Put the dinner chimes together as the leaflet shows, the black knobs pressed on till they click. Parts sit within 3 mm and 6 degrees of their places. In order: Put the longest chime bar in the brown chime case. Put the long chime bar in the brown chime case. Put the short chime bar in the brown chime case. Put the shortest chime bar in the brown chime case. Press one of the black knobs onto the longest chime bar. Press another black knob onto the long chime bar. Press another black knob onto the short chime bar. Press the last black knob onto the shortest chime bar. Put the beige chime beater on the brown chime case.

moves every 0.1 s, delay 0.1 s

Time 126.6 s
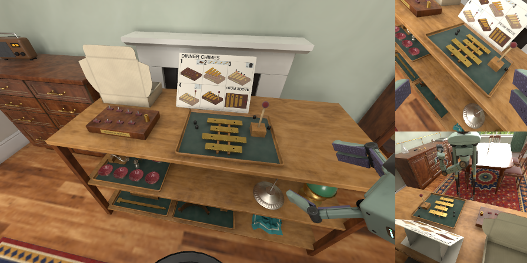C540 R554564294470551580580468551120e575621227

hold
B503502500
B511506500
B522512500
B534518500
B543524500
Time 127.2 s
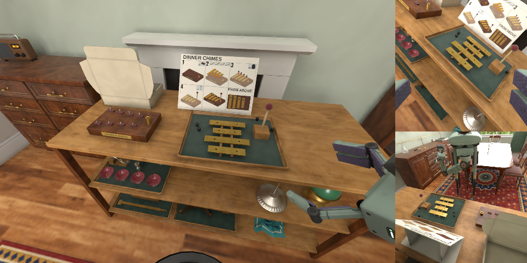C540 R554564294470551581580468551119e576621226

B551528500
B555531500
B559533500
B557532500
B556531500
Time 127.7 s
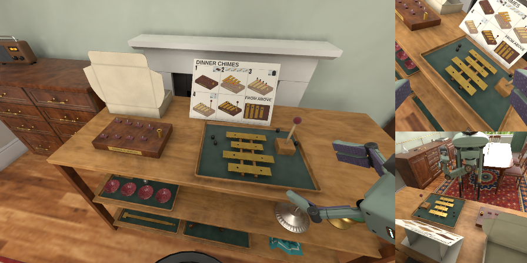C540 R554564294470551580580468551120e577621224

B552529500
B546525500
B537521500
B527515500
B515508500
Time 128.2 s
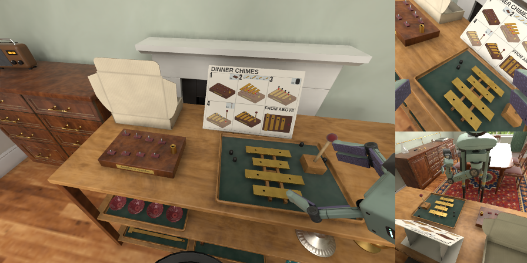C541 R554564294470551580580468551120e576621226

hold
hold
hold
hold
hold
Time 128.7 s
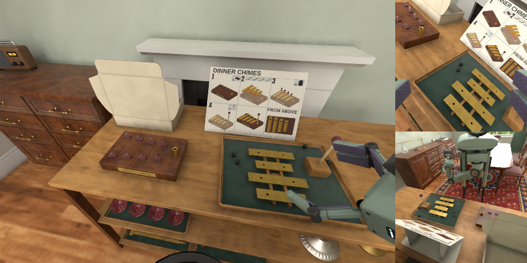C540 R554564294470551580580468551119e575621227

hold
R504501504499504500460e500498495
R508503509498508500460e500496490
R513506515496512501460e500493484
R517508519496515501460e500489480
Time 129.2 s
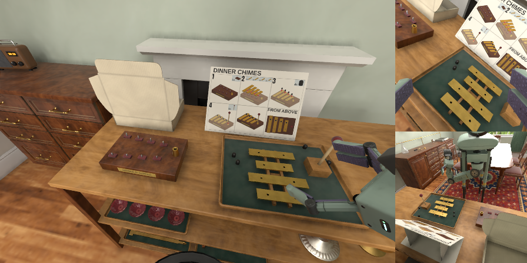C540 R556565296476553581584469545112e575620225

R519508522495518501460e502485480
R520508522495519501460e504485488
R520508521495519500460
R520509521495519500465
R517509519495518501500
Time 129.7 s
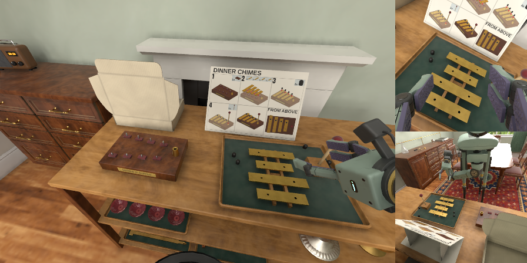C540 R566569307500561580594474520067e577613219

R516509517495519501500e506479497
R515509514495519501500e506477495
R515508512496519502500e506475494
R514509511496519503500e506475498
R513509510496518504500e506474498
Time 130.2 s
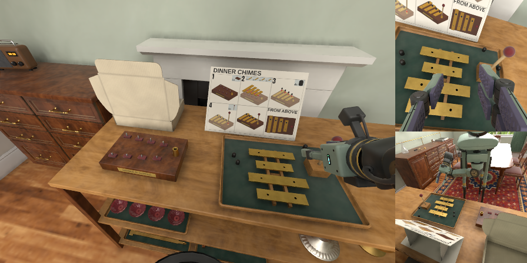C540 R575574315523568570597478490046e580603218

R511510508496518504500e505472500
R510510506496519504500e505470499
R509509505496519503500e504465498
R508510505496518503500e503463499
R506510504496518504500e502462500
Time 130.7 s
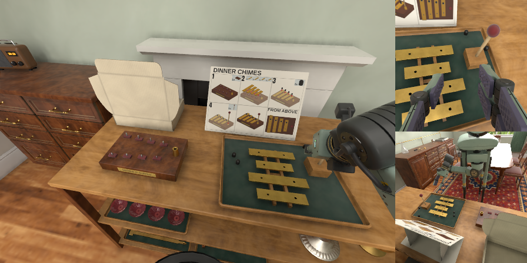C540 R580579319539575554590482459046e583587217

R504511504497518505500e500461504
R502510504497518505500e499459505
R501512503498518505500e498464506
R500510503499518505500e497465508
R499511502499518506500e496466510
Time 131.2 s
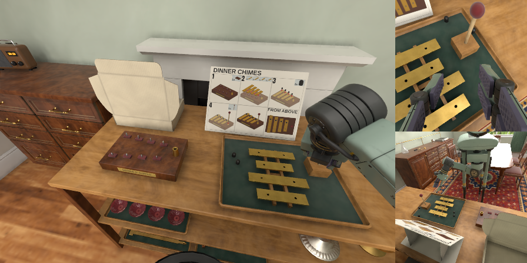C540 R582585321547581535573487433046e583567219

R497510503498518506500e499474514
R496511503498518506500e498476517
R494512504499518505500e496474518
R494511504499518505500e497479520
R493511505500518506500
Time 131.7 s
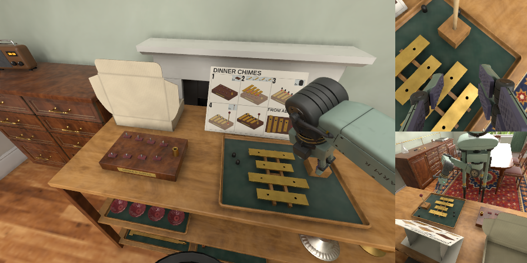C540 R580591323547586517548491413046e581552227

R492512506501518506500
R491512507501517506500
R490511508501517506500
R490512508502518506500
R490512508502518506500
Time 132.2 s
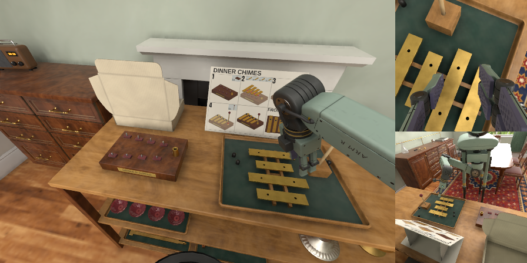C540 R575597326541591504519496402046e582550238

R491512507502518506500
R492512507502518506500
R492514506502515505500
R492517506501511503500
R493521505500506502500
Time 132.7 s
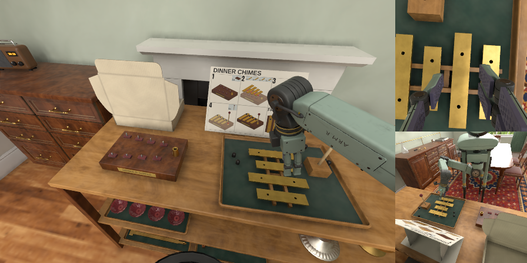C540 R571604330532595496488500401046e583552247

R496521504
R498514502
R499507501501500500500
hold
hold
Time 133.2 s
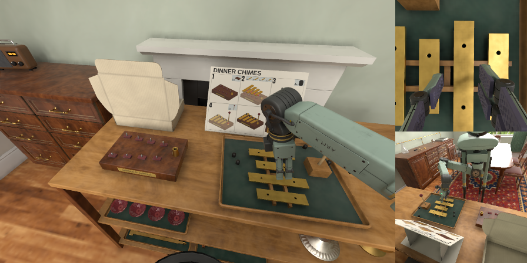C540 R569611331531595495485500401046e584555250

hold
R501508499
R503517497
R504524497
R504525497
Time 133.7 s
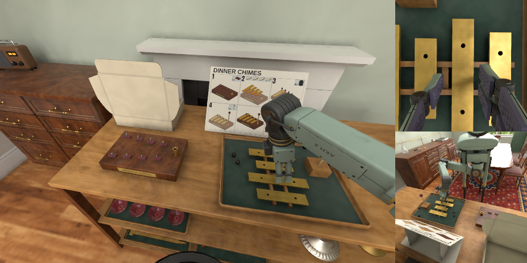C540 R570616331531595495485500401046e584557249

R502521498
R500515499
R500507500
hold
hold
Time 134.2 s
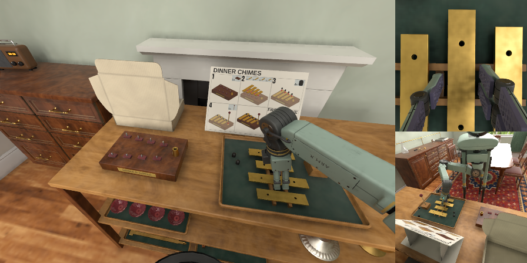C540 R571624330531595495485500401046e585561249

R500499500500500500477
hold
R500500500
hold
hold
hold
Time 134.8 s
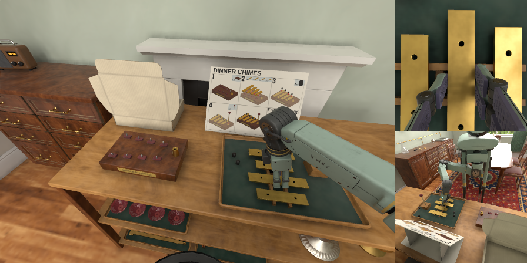C540 R571624330531595495485500401035e585561249

hold
hold
hold
hold
R500490500
R498479500
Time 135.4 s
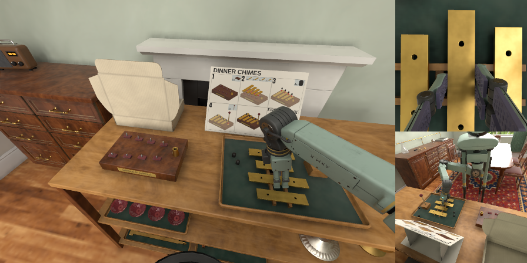C540 R571624330530595495485500401035e585561249

R486469504
R472467507
R465473510499495500500
R465484510499489500500e496494520
R463491510500484500500
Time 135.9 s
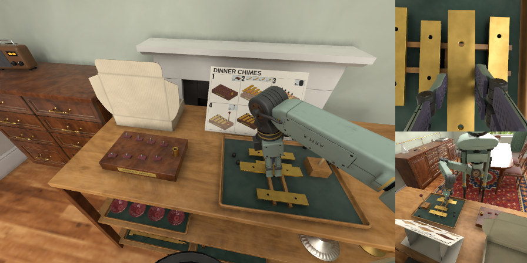C540 R560610333531595496490500401035e583554254

R458494511500483500500
R453494513500483500500
R449495514500484500500
R446495514500484501500
R445495514500484501500
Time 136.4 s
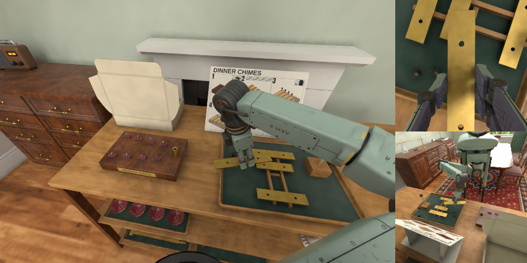C540 R536607340531595505519499402035e579552268

R446495514500484501500
R446495514500484500500e479497541
R447495514500485500500
R447495514501485501500
R446495514501484501500
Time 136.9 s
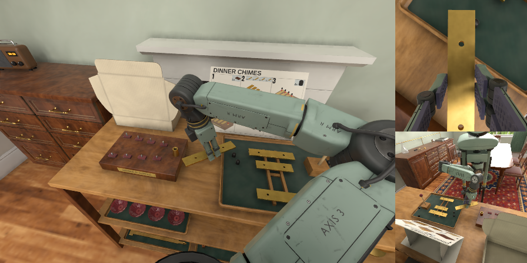C540 R508605347528595513546499411035e569549289

R447494514500484500500
R447494514500484500500
R447495514500485501500
R446495514501485501500e465502531
R446495514501485501500
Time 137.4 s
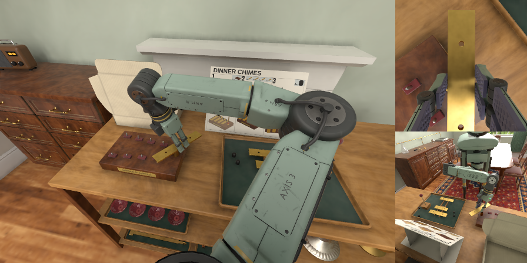C540 R480603355523595520569499427035e552547307

R446495514500484500500
R448494514500484500500
R448494514501485501500
R448495514501485501500
R449495513501484501500
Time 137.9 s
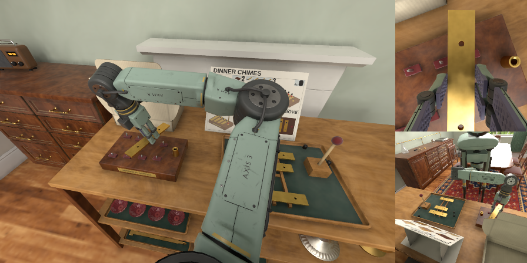C540 R452601362516595526586499449035e531547321

R452496512501482501500
R462497510500482500500
R471499508500483500500
R468504509501488501500
R464510510
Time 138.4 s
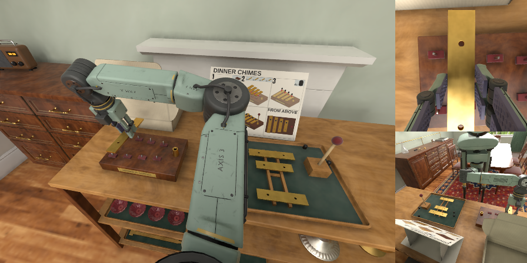C540 R431600368507595529597499478035e515549327

R470515508
R484515504
R495510502
R498504501
hold
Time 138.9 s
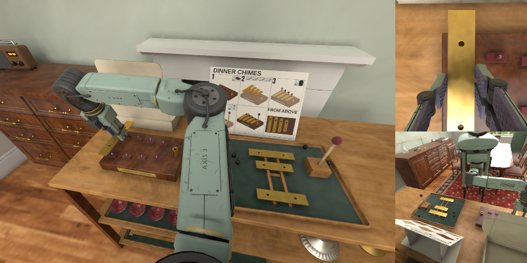C540 R420607371506595530598500479035e504553330

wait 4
R501498499
hold
hold
hold
R501504495
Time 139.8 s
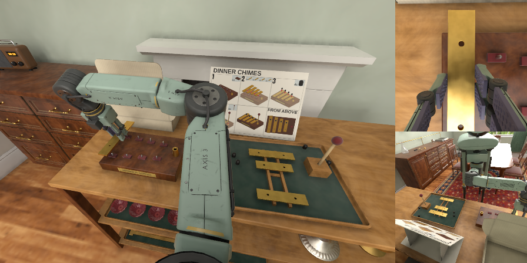C540 R421607371506595530598500479035e504553330

R501509492500499500500
R501511493
R501510497
R500510498499500500500
R500510499
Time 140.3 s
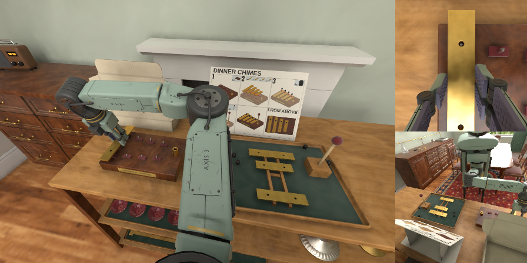C540 R421612368506595530598500480035e506554330

R500509500
R500507500
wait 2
R500500500
hold
R500501500500500500510
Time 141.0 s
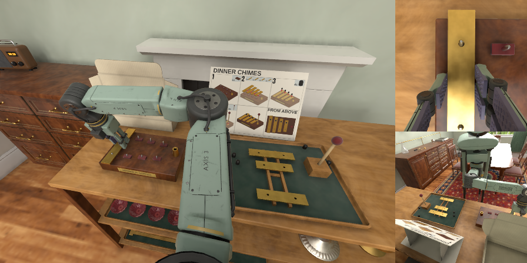C540 R421616368506595530598500480035e506556331

hold
hold
hold
R500499500
R500490500
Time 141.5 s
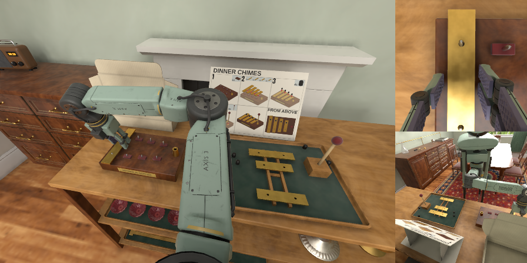C540 R421616368506595530598500480045e506557331

R503479500e502493498
R515471500e514489495
R528470499500501500500e525486492
R536479499500506500500e528489492
R537490499500511499500
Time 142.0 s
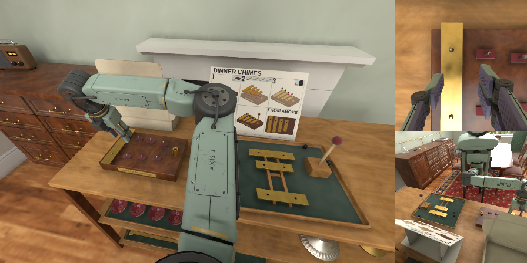C540 R427605368506595530598500480045e511552329

R539498498500515499500
R542500498500517499500
R549500498500518500500
R553501498500517500500
R555502498500516499500
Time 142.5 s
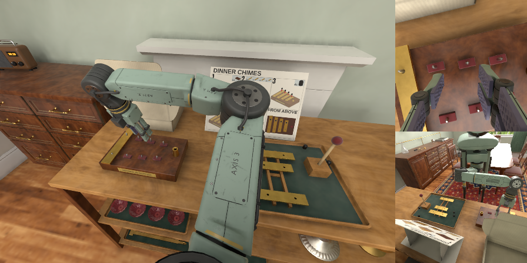C540 R448603367514595528589500455045e527549324

R555502498499516499500
R555502497499516499500
R555503497500516499500e534502479
R556503498500516499500
R555502498499516499500
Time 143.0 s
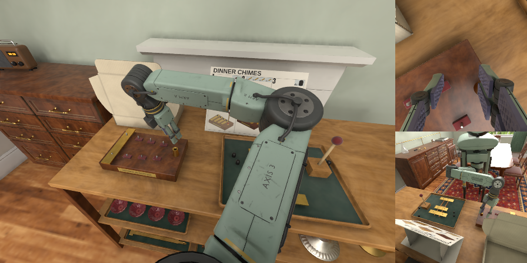C540 R478604366522595523573500431045e546548313

R555501498500516499500
R556502497500516499500
R554502497500515500500
R555502498500516500500
R556502498500516499500
